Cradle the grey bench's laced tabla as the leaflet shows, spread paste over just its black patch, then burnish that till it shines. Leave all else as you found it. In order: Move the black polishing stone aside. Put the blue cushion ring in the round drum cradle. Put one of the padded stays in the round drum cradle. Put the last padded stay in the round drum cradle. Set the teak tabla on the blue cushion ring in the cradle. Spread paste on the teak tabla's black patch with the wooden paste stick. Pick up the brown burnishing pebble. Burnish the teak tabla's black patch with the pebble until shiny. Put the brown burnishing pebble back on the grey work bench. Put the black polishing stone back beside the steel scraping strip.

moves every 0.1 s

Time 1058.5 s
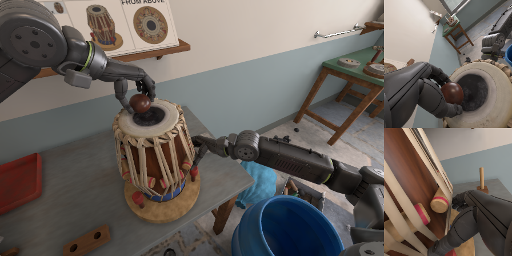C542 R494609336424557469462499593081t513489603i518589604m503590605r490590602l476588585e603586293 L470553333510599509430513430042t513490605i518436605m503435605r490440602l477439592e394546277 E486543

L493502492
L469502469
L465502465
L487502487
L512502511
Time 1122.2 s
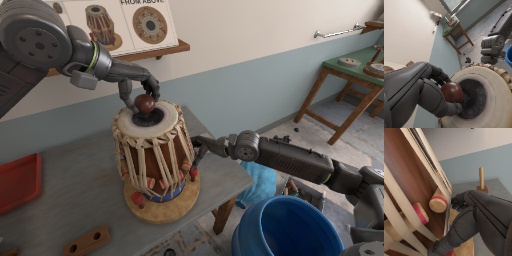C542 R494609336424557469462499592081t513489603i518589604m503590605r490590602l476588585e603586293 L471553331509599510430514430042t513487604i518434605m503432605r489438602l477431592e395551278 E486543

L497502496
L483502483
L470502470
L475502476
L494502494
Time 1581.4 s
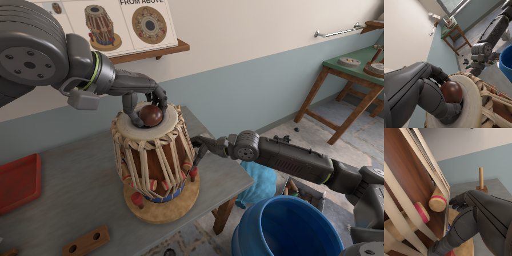C542 R494609336424557469462499592081t513489603i518589604m503590605r490590602l476588585e602586292 L475553319510599510430514430042t512487604i518433605m503431605r490437602l477437592e390541272 E486543

L499502498
L516503515t504468490
L523503522
L514503513
L495503494
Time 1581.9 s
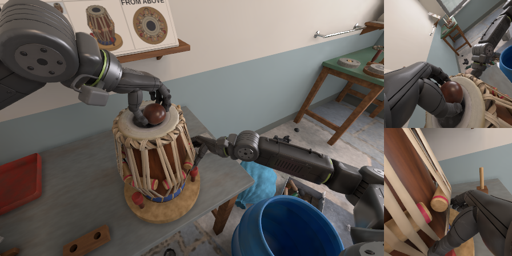C542 R494609336424557469462499592081t513489603i518590604m503590605r490590602l476588585e603586293 L479553322510599509429513430042t514488604i518433605m503432605r490438602l477437592e394541276 E486543

L483503482
L482503481
L493503493
L510503510
L517503516
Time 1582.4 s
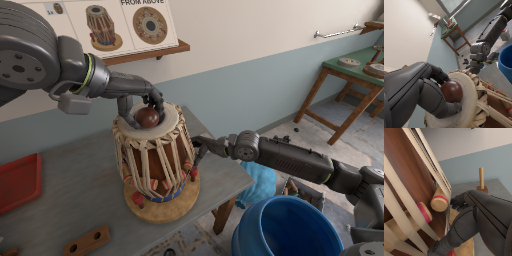C542 R494609336424557469462499593081t513489603i518590604m503590605r490590602l476588585e603586293 L476553319510599510430514430042t514487604i518433605m503432605r490438602l477437592e391542273 E486543

L512503511
L498503497
L482503482t500467490r500504499
L482503481
L493502492
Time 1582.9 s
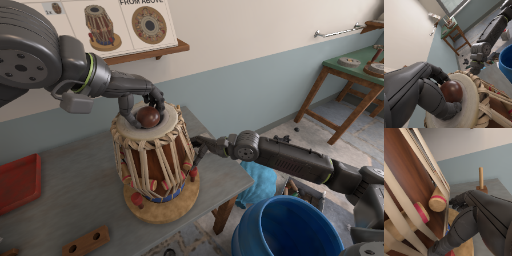C542 R494609336424557469462499592081t513489603i518589604m503590605r490590602l476588585e602586292 L475553318510599510430514430042t514487604i518433605m503431605r489438602l477437592e389543271 E486543

L509502509
L523503522
L519503518
L501503499
L484503483
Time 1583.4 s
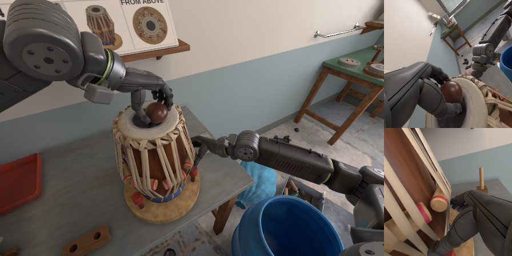C542 R494609336424557469462499592081t513489603i518589604m503590605r490590602l476588585e603586293 L479553322510599509429513430042t513487604i518433605m503431605r489438602l477437592e394542276 E486543

L476503476
L485502485
L504502503
L517502515
L518503517
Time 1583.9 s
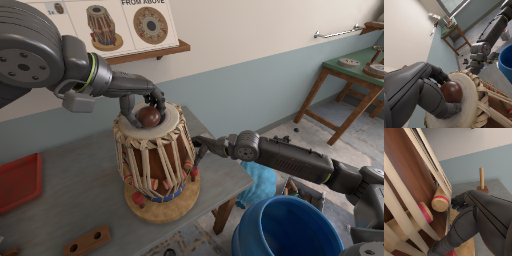C542 R494609336424557469462499593081t513489603i518590604m503590605r490590602l476588585e603586293 L477553320510599510430514430042t513487604i518433605m503431605r489438602l477437592e392543275 E486543

L506503505
L489503488
L484503483
L491503490
L500502499
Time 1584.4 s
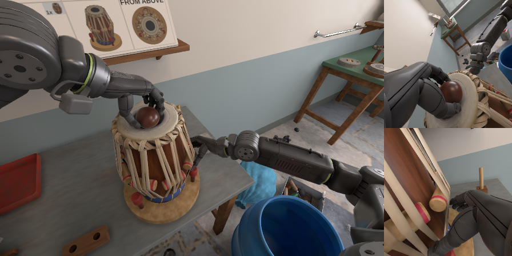C542 R494609336424557469462499592081t513489603i518589604m503590605r490590602l476588585e603586293 L475553318510599510430514430042t513487604i518433605m503431605r489438602l477437592e390543273 E486543

L504503503
hold
hold
hold
hold
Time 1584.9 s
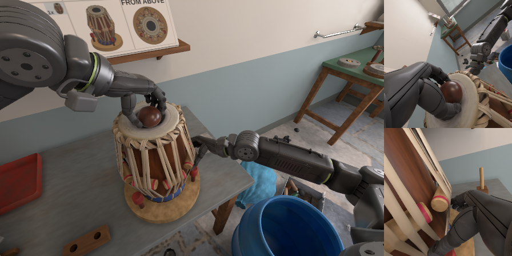C542 R494609336424557469462499592081t513489603i518590604m503590605r490590602l476588585e603586293 L476553319510599510430514430042t513487604i518433605m503431605r489438602l477437592e392543274 E486543

L507502506
L518502516500500499500
L518503514
L503503500
L486503484
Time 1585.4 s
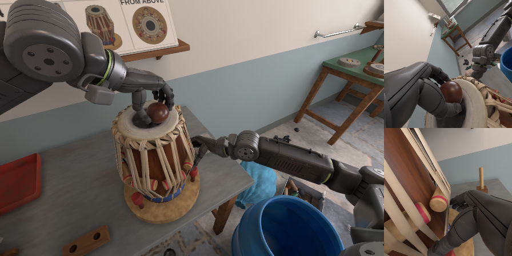C542 R494609336424557469462499592081t513489603i518589604m503590605r490590602l476588585e603586292 L480553322510599510430514430042t513487604i518433605m503431605r489438602l477437592e395543277 E486543

L476503475
L483503482
L502502502
L516503516
L521503520
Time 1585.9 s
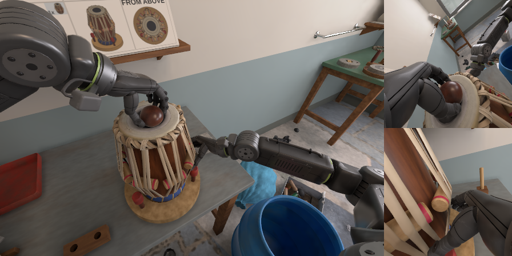C542 R494609336424557469462499593081t513489603i518590604m503590605r490590602l476588585e603586293 L478553321511599510430514430042t513487604i518433605m503431605r489438602l477437592e393544275 E486543

L510503508
L492503490
L483503482
L485503484
L498503497
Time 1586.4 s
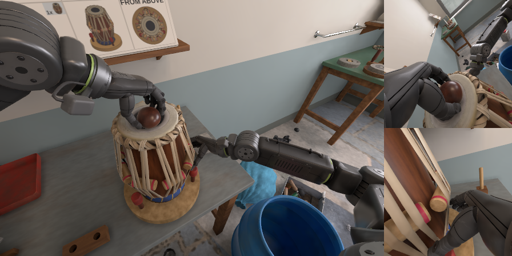C542 R494609336424557469462499592081t513489603i518589604m503590605r490590602l476588585e603586293 L476553318511599510430515430042t513487604i518433605m503431605r489437602l477437592e391544273 E486543

L514503514
L518503517
L509503508
L493503492
L479503478
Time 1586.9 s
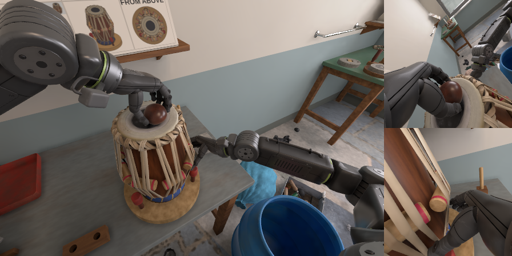C542 R494609336424557469462499592081t513489603i518589604m503590605r490590602l476588585e602586292 L478553320511599510430514430042t513487604i518433605m503431605r489437602l477437592e393544276 E486543

L481502480t503468490i498519496m502513497
L496502495
L513502513
L524503523
L517503516
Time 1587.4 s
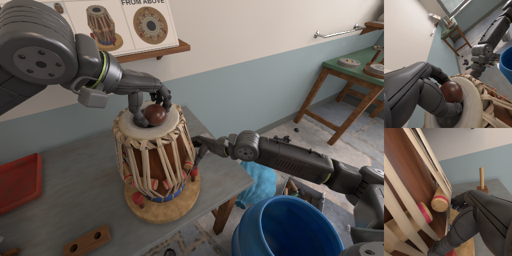C542 R494609336424557469462499592081t513489603i518590604m503590605r490590602l476588585e603586293 L480553322511599509430514430042t514488604i517433605m504432605r489438602l477437592e394544277 E486543

L498503496m500511498
L483502482
L479503479
L489502490
L507502507
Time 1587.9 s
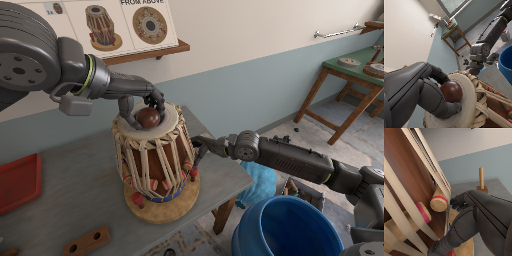C542 R494609336424557469462499592081t513489603i518589604m503590605r490590602l476588585e603586293 L476553318511599510430515430042t514487604i517433605m504431605r489438602l477437592e391545274 E486543

L517503516
hold
L501503500
L485503484
L482503481
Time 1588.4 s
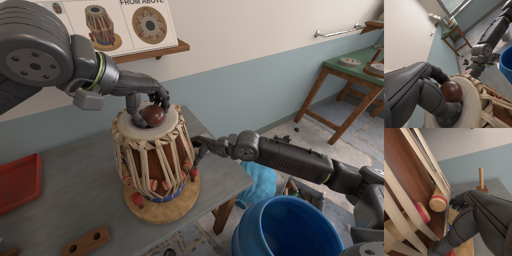C542 R494609336424557469462499592081t513489603i518589604m503590605r490590602l476588585e602586292 L477553319511599510430514430042t514487604i517433605m504431605r489438602l477437592e393545276 E486543

L491502490t500468491m501512498
L506502506
L521503520
L519503518
L504503502
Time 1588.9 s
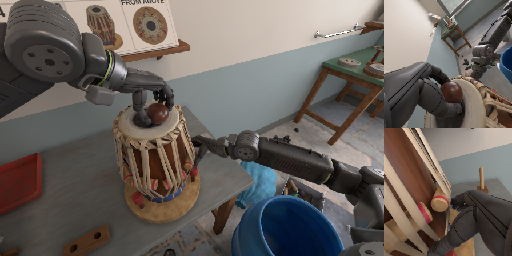C542 R494609336424557469462499592081t513489603i518589604m503590605r490590602l476588585e603586293 L481553323510599509430514430043t513488604i517434605m504432605r489439602l477437592e395545278 E486543

L486503485
L476503476
L483503483
L502502501
L516503515
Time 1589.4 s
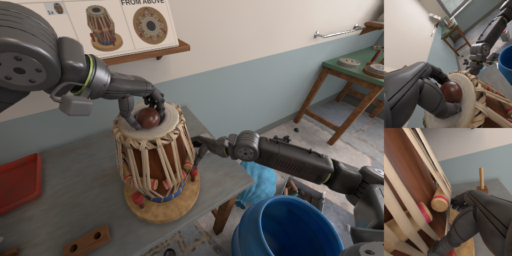C542 R494609336424557469462499592081t513489603i518589604m503590605r490590602l476588585e603586293 L476553318511599510430515430042t513487604i517433605m504431606r489438602l477437592e391546274 E486543

L520503519
L509503508
L491502490
L483502482
L485503485
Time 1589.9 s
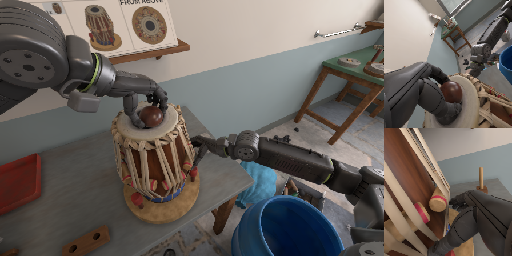C542 R494609336424557469462499592081t513489603i518589604m503590605r490590602l476588585e603586293 L477553318511599510430515430042t513487604i517433605m504431606r489438602l477437592e392545275 E486543

L498503498
L514503513
L517502516
L509503508
L493503493
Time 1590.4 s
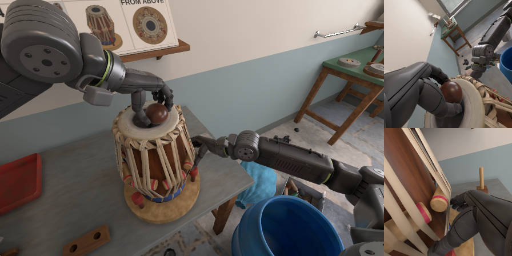C542 R494609336424557469462499592081t513489603i518589604m503590605r490590602l476588585e603586293 L480553322510599509430514430042t513488604i517433605m504432606r489438602l477437592e395545278 E486543

L479503478
hold
L496502495
L513502513
L523503523
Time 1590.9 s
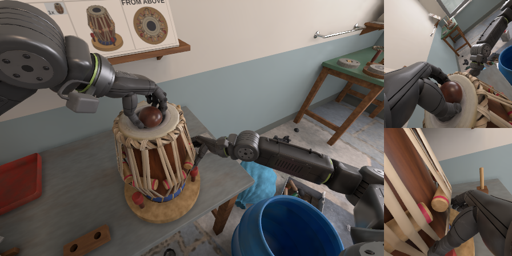C542 R494609336424557469462499592081t513489603i518590604m503590605r490590602l476588585e603586293 L478553320511599510430514430042t513487604i517433605m504431606r489438602l477437592e393546276 E486543

L516503515
L498503496
L483502481
L479503478
L490502490
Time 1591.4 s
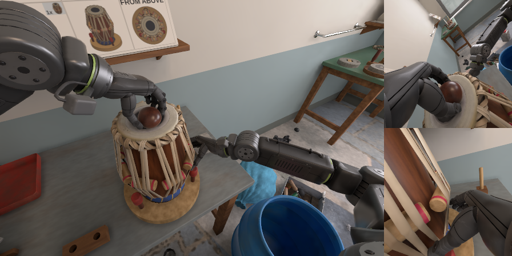C542 R494609336424557469462499592081t513489603i518589604m503590605r490590602l476588585e603586293 L476553318511599510430515430042t513487604i517433605m504431606r489438602l477437592e392546275 E486543

L508502508
L516503516
L513503512
L506503504
hold
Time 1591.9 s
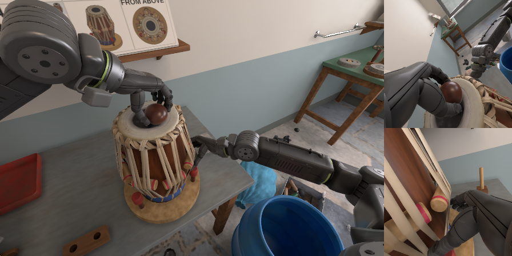C542 R494609336424557469462499592081t513489603i518589604m503590605r490590602l476588585e603586293 L480553322510599509430514430042t513488604i517434605m504432606r489438602l477437592e395546278 E486543

L500503499t502467490i500518497m500512498
hold
hold
L495503493
L484503482500500501500
L483503480
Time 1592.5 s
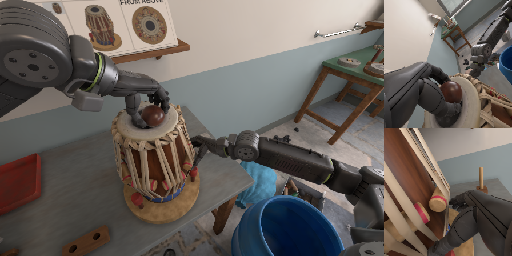C542 R494609336424557469462499592081t513489603i518589604m503590605r490590602l476588585e602586292 L477553318510599510430514430042t513487604i518433605m504431606r489437602l477437592e393546276 E486543

L492503490
L508503507
L522503521
hold
L503503501
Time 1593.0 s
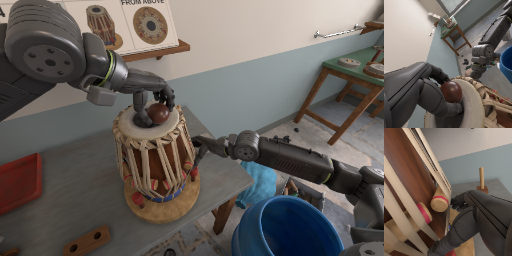C542 R494609336424557469462499592081t513489603i518589604m503590605r490590602l476588585e603586293 L481553322510599509430513430042t513487604i518434605m504431606r489438602l477437592e396546279 E486543

L485503484
L476503475
L484503483
L502502502
L516502516
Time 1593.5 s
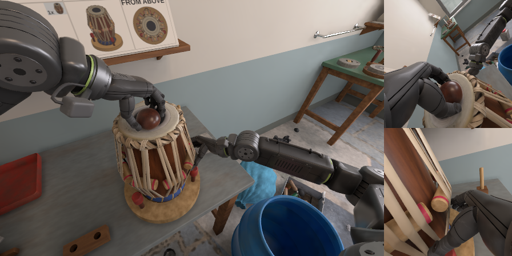C542 R494609336424557469462499592081t513489603i518590604m503590605r490590602l476588585e603586293 L477553318510599510430514430042t513487604i518433605m504431606r489438602l477437592e392547275 E486543

L519503519
L508503507
L491503489
L483503482
hold
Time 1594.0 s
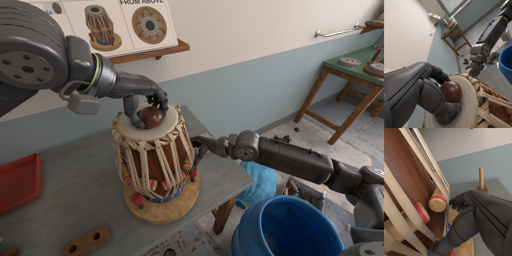C542 R494609336424557469462499592081t513489603i518589604m503590605r490590602l476588585e602586292 L477553318510599510430514430042t513487604i518433605m504431606r489437602l477437592e393547276 E486543

L499502499
L515502514
L518503517
L508503507
L492503490
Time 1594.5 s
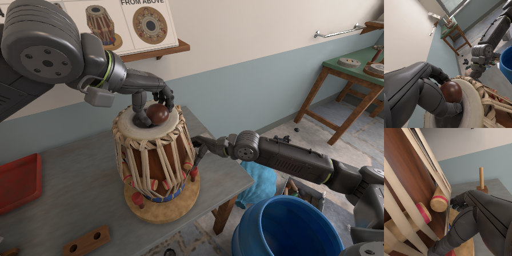C542 R494609336424557469462499592081t513489603i518589604m503590605r490590602l476588585e603586293 L480553321510599510430514430042t513487604i518433605m504431606r489438602l477437592e396546279 E486543

L477503477
hold
L497502496
L514502513
L524503522
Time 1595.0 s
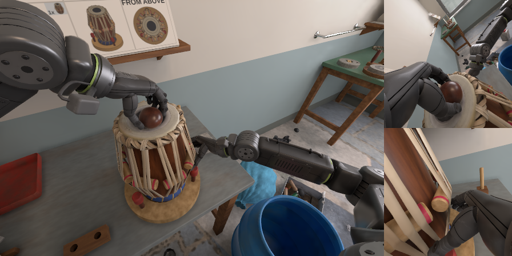C542 R494609336424557469462499592081t513489603i518590604m503590605r490590602l476588585e603586293 L478553319510599510430514430042t513487604i518433605m504431606r489438602l477437592e394547277 E486543

L516503514
L497503496
L483503483
L480503480
L491502490
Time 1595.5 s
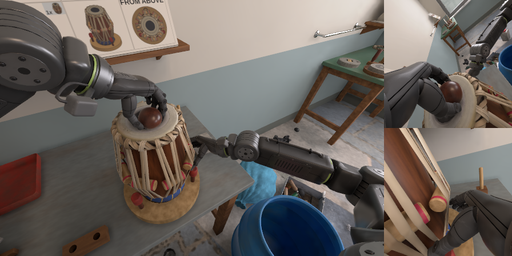C542 R494609336424557469462499592081t513489603i518589604m503590605r490590602l476588585e603586293 L476553317510599510430514430042t513487604i518433605m504431606r489437602l477437592e393547276 E486543

L508503508
L516503516
hold
L500503499
L484503483
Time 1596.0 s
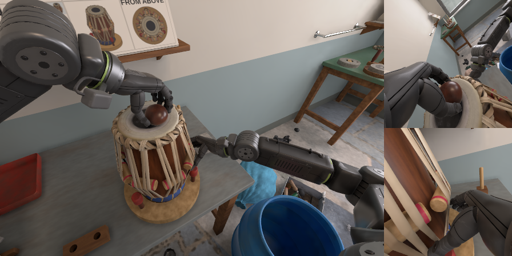C542 R494609336424557469462499592081t513489603i518589604m503590605r490590602l476588585e603586293 L480553321510599510430514430042t513487604i518433605m504431606r489438602l477437592e396547279 E486543

L482503481
L491503491
L508503507
L522503521
hold
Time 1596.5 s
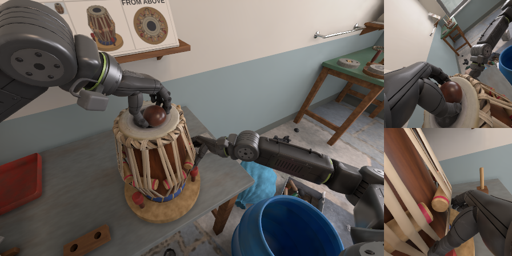C542 R494609336424557469462499592081t513489603i518590604m503590605r490590602l476588585e603586293 L480553321510599510430514430042t513487604i518434605m504431606r489438602l477437592e395548279 E486543

L502503501
L485503484
L475503475
L483503483m500513497r502505499
L502502502
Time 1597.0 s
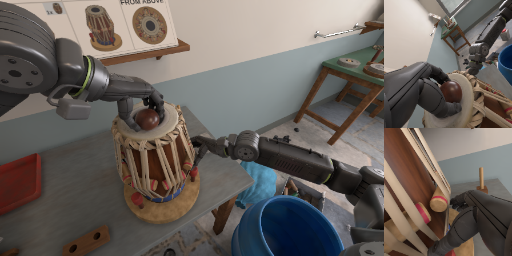C542 R494609336424557469462499592081t513489603i518589604m503590605r490590602l476588585e603586293 L476553317510599510430514430042t513487604i518433605m504431606r489437602l477437592e392548275 E486543

L517502516
L520503518
L509503507
L490503489
L482502482
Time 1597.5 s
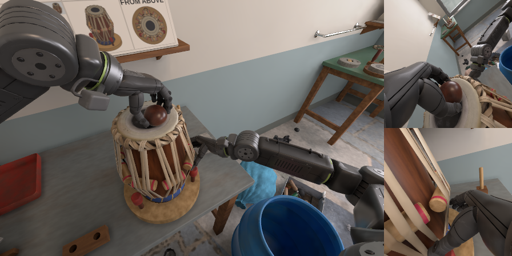C542 R494609336424557469462499592081t513489603i518589604m503590605r490590602l476588585e602586292 L478553319510599510430514430042t513487604i518433605m503431606r490437602l477437592e395548278 E486543

hold
L500503499
L516503515
L518503517
L508503507
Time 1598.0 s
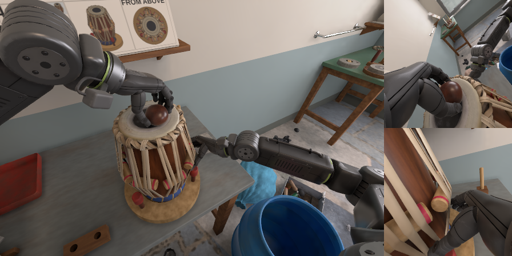C542 R494609336424557469462499592081t513489603i518589604m503590605r490590602l476588585e603586293 L481553321510599509430513430042t513487604i518434605m503432606r490438602l477437592e396548279 E486543

L491503491
L477503477
hold
L497502496r501504499
L515503513
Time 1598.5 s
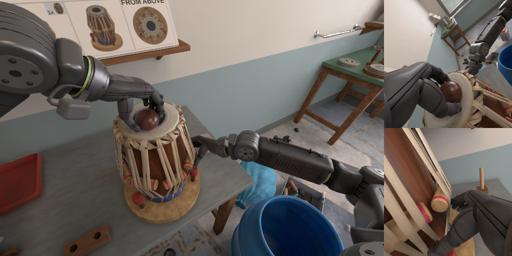C542 R494609336424557469462499592081t513489603i518590604m503590605r490590602l476588585e603586293 L477553317510599510430514430042t513487604i518434605m503432606r490437602l477437592e392549276 E486543

L524503522
L517503515
L500503499
L489503488
L489503488
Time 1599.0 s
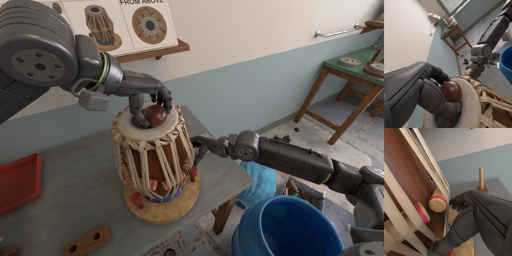C542 R494609336424557469462499592081t513489603i518589604m503590605r490590602l476588585e602586292 L479553319510599510430514430042t514487604i518433605m503431606r490437602l477437592e395548278 E486543

hold
hold
hold
L497503497
L488502489500499500500
L481503483
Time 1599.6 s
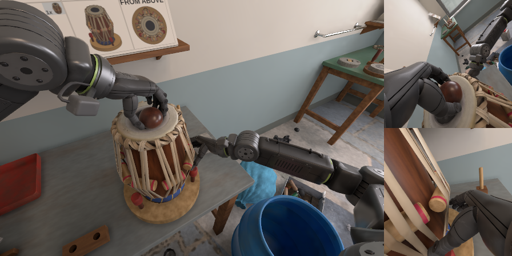C542 R494609336424557469462499592081t513489603i518589604m503590605r490590602l476588585e602586292 L477553317510599510430514430042t514487604i518433605m503431606r490437602l477437592e393549277 E486543

L491503493
L509503509
L520503519
L520503518
L503503502
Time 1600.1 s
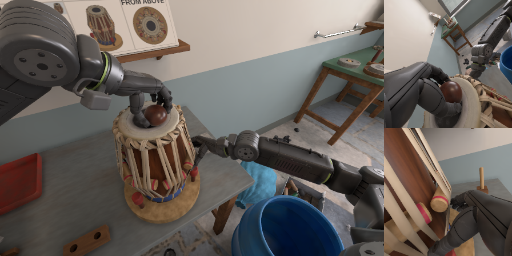C542 R494609336424557469462499592081t513489603i518589604m503590605r490590602l476588585e603586293 L480553321510599510430514430042t513487604i518434605m503431606r490437602l477437592e396549279 E486543

L487503486r501503500
L482503481
L488502487
L504502503
L516502516
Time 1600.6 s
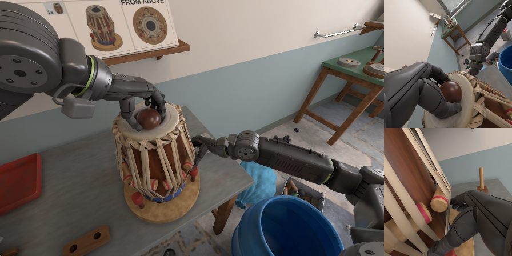C542 R494609336424557469462499592081t513489603i518589604m503590605r490590602l476588585e603586293 L476553317510599510430514430042t513487604i518433605m503431606r490437602l477437592e393549276 E486543

L515503514
L504503503
L488503487
L478503478
L486503486
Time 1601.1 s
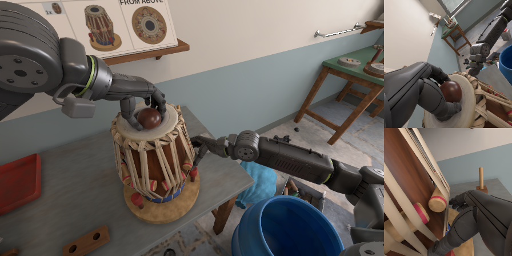C542 R494609336424557469462499592081t513489603i518589604m503590605r490590602l476588585e602586292 L476553316510599511430515430042t514486604i518433605m503431606r490436602l477437592e393549276 E486543

L502503502
L518503517
L524503522
L510503508
L491503490
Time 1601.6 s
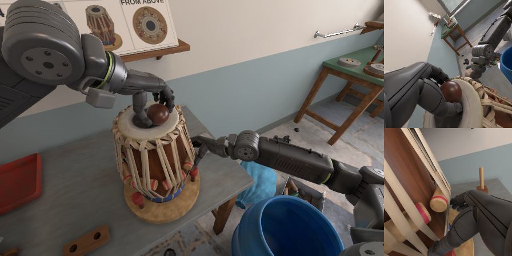C542 R494609336424557469462499592081t513489603i518589604m503590605r490590602l476588585e603586293 L481553321510599510430514430042t513487604i518433605m503431606r490437602l477437592e397549280 E486543

L479503479500500500500
L480502480
L496502495
L513503512
L518503516
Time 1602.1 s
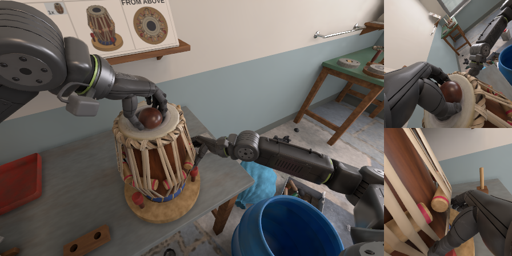C542 R494609336424557469462499592081t513489603i518589604m503590605r490590602l476588585e603586293 L478553319510599510430514430042t513487604i518433605m503431606r490437602l477437592e394550278 E486543

L512503511
L495503494
L482503482
L484503484
L495502495
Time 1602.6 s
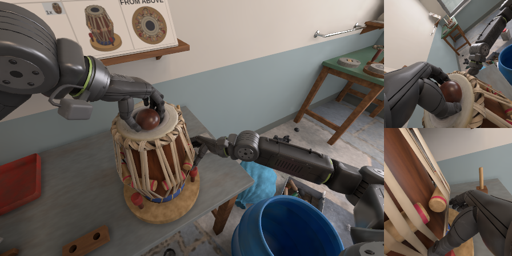C542 R494609336424557469462499592081t513489603i518589604m503590605r490590602l476588585e603586293 L476553316510599510430514430042t513486604i518433605m503431606r490436602l477437592e392550276 E486543

L512503511
L521503520
L513503512
L497502495
L480502480
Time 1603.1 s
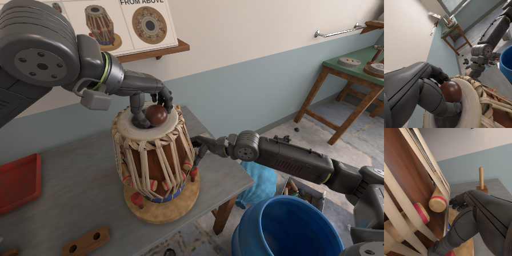C542 R494609336424557469462499592081t513489603i518589604m503590605r490590602l476588585e602586292 L479553319510599510430514430042t513487604i518433605m503431606r490436602l477437592e396549279 E486543

L475503475
L490503489
L509503508
L521503520
L520503519
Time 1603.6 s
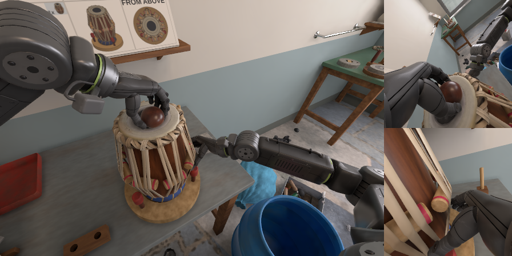C542 R494609336424557469462499592081t513489603i518589604m503590605r490590602l476588585e603586293 L479553320510599510430514430042t513487604i518433605m503431606r490437602l477437592e395550279 E486543

L503503502
L486503486
L482503481
L488502487
L504502503
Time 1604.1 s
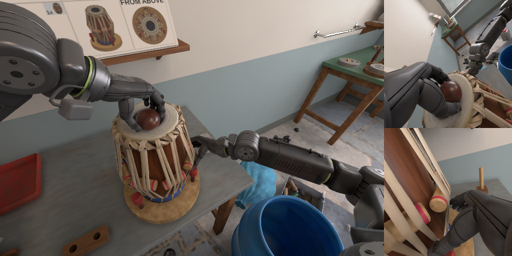C542 R494609336424557469462499592081t513489603i518589604m503590605r490590602l476588585e603586293 L476553316510599510430514430042t513487604i518433605m503431606r490436602l477437592e393550276 E486543

L516503516
L515503514
L504503503
L488503487
L479503478
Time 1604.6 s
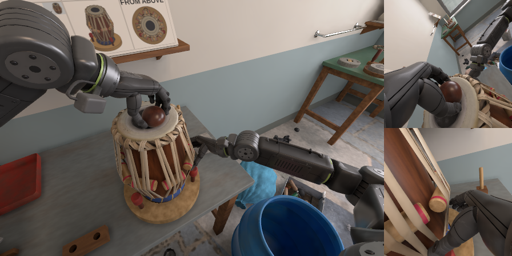C542 R494609336424557469462499592081t513489603i518589604m503590605r490590602l476588585e602586292 L478553318510599510430514430042t513487604i518433605m503431606r490436602l477437592e395550278 E486543

L487502486
L502502501
L518502517
L523503522
L510503509
